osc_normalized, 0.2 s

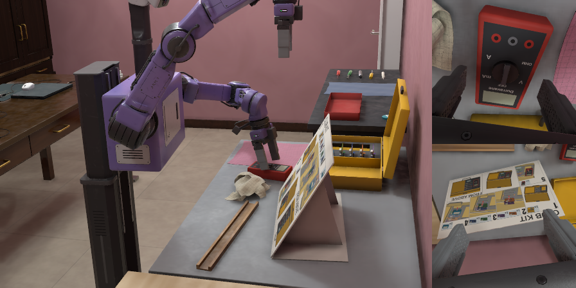R 512 -201 488, 0 0 -100, 0 100 0, 94. L 436 103 53, 25 -8 -97, 29 96 0, 90. Base. Camera 622 -1750 756, -19 93 -32, 98 18 -4

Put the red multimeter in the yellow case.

[0.000, 0.000, 0.000, 0.000, 0.000, 0.000, -1.00, -0.002, 0.000, -0.059, 0.000, 0.000, 0.000, -0.91, 0.000, 0.000, 0.000]
